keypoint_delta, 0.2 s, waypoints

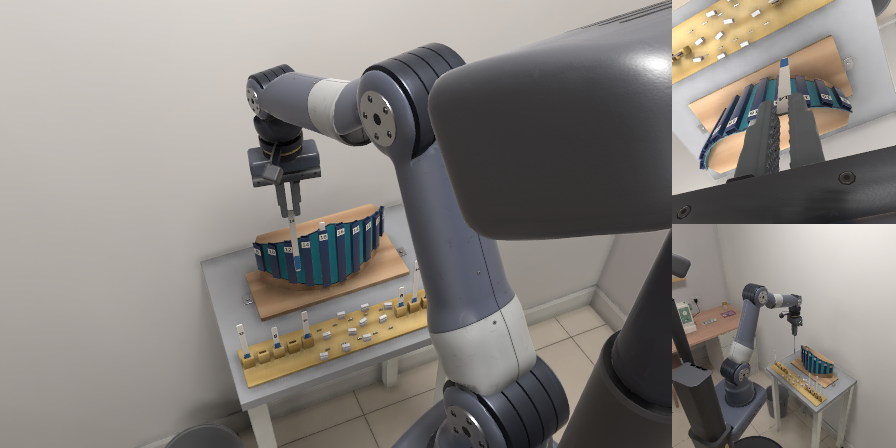R -108 666 753, 0 100 -2, -98 0 -20, 10. Base. Camera 976, -3 68 73, 100 4 0

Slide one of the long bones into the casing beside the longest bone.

R508472541490500497509500504
